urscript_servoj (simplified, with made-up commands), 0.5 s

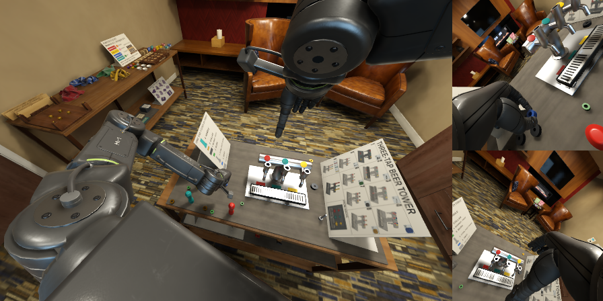R joints 149 9 -111 110 106 -67 94, 408 56 569, 0 0 -100, 100 0 0, 81, tips 13 -10 103, 18 89 104, 3 90 105, -11 90 102, -24 88 86. L joints 68 55 -119 124 7 -65 105, 400 201 148, 0 0 -100, -100 -5 0, 3, tips 13 -29 104, 13 -52 105, 6 -37 54, -8 -34 49, -18 -33 44. Torso joints 928. Base. Camera 120 40 774, 56 32 -77, 49 -87 0
right: servoj([2.6041, 0.1518, -1.9421, 1.9222, 1.8511, -1.1669, 1.6401])
right: rq_move(0)
right: set_thumb([0.013, -0.010, 0.103])
right: set_index([0.018, 0.089, 0.104])
right: set_middle([0.003, 0.090, 0.105])
right: set_ring([-0.011, 0.090, 0.102])
right: set_little([-0.024, 0.088, 0.086])
left: servoj([1.1873, 0.9664, -2.0771, 2.1570, 0.1230, -1.1318, 1.8344])
left: rq_move(245)
left: set_thumb([0.013, -0.029, 0.104])
left: set_index([0.013, -0.052, 0.105])
left: set_middle([0.006, -0.037, 0.054])
left: set_ring([-0.008, -0.034, 0.049])
left: set_little([-0.018, -0.033, 0.044])
set_torso([0.928])
set_base([0.000, 0.000, 0.0000])

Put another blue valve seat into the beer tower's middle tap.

right: servoj([2.6058, 0.1512, -1.9403, 1.9223, 1.8528, -1.1678, 1.6407])
left: servoj([1.3949, 0.6394, -1.9334, 1.9816, 0.5400, -1.1690, 1.6351])
left: rq_move(255)
left: set_thumb([0.014, -0.041, 0.100])
left: set_index([0.015, -0.041, 0.101])
left: set_middle([0.006, -0.038, 0.053])
left: set_ring([-0.008, -0.035, 0.047])
left: set_little([-0.018, -0.034, 0.043])
